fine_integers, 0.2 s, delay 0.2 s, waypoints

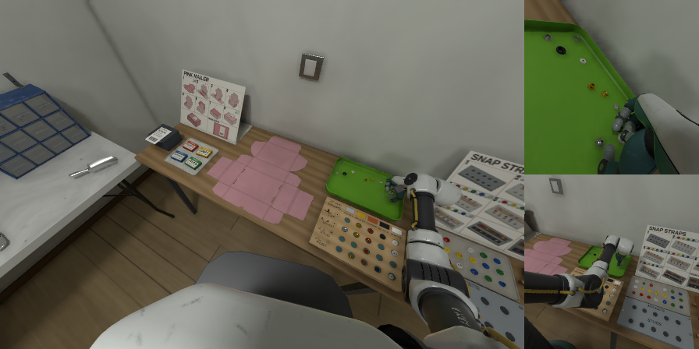R 557 -447 829, 0 0 -100, 99 10 0, 10, tips 17 29 106, 17 65 107, 7 43 74, -10 40 66, -21 39 59. Base. Camera 69 10 1498, 58 13 -80, 20 -98 -1
55712,-44703,82915,-21041,-23296,23,1032,1742,2909,10617,1745,6545,10749,669,4336,7398,-1019,4027,6622,-2117,3914,5928,0,0,0

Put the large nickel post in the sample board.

55709,-44552,80537,-21040,-23291,27,1098,1735,2911,10616,1727,6538,10740,668,4342,7414,-1034,4023,6451,-2158,3903,5946,5,-2,-5
